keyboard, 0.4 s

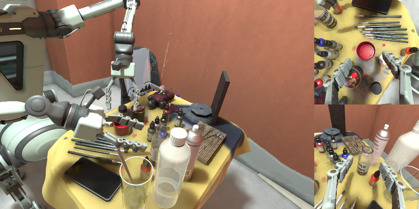R -16 335 360, 91 39 16, 17 0 -99, 73. L -94 366 543, 3 91 -42, -100 0 -8, 83. Camera 461, 5 53 84, 99 -10 0

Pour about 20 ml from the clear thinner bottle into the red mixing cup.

R> d13 f6 w3 L> d1 f15 s6
